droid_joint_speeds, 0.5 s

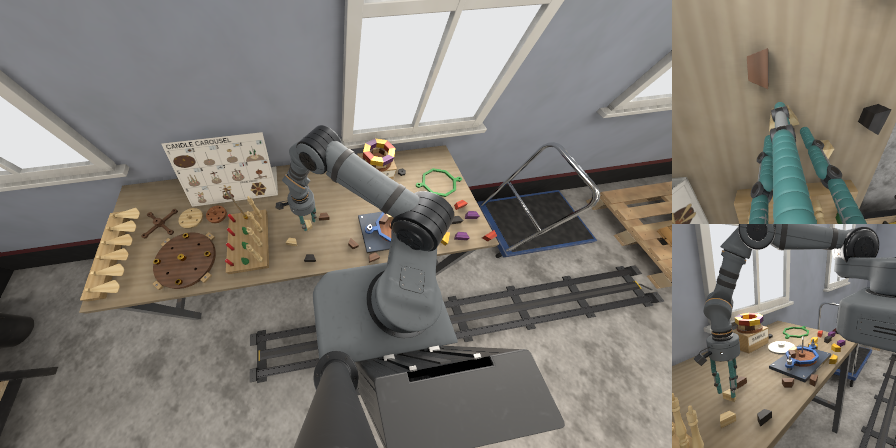R joints 24 -68 75 83 -6 26 84, 495 215 47, -1 0 -100, -74 -68 1, 50. Torso joints 909. Base. Camera 3 158 944, 46 -7 -89, -16 -99 0

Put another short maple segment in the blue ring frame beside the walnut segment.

[-0.03, 0.03, 0.08, -0.05, 0.01, -0.03, 0.01, 0.92, 0.000, 0.000, 0.000, 0.000]
